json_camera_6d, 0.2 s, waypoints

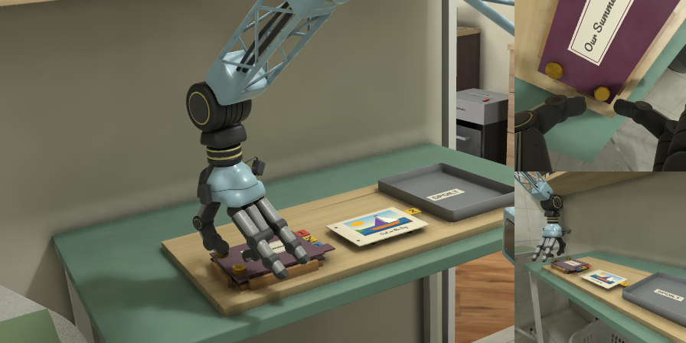R -38 149 1163, 9 95 31, 78 13 -62, 36, tips 0 -31 158, 30 124 157, 0 28 160, -30 124 158. Camera 574, -9 -95 -31
{"arm": {"position": [-0.038, 0.149, 1.163], "rotation": [0.622, -0.296, 0.725, 0.778, 0.127, -0.616], "gripper": 0.036, "thumb": [0.000, -0.031, 0.158], "index": [0.030, 0.124, 0.157], "middle": [0.000, 0.028, 0.160], "ring": [-0.030, 0.124, 0.158]}}

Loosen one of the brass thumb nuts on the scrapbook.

{"arm": {"position": [-0.032, 0.168, 1.168], "rotation": [0.623, -0.295, 0.725, 0.777, 0.127, -0.616], "gripper": 0.033, "thumb": [0.000, -0.030, 0.158], "index": [0.030, 0.125, 0.157], "middle": [0.000, 0.026, 0.159], "ring": [-0.030, 0.124, 0.157]}}
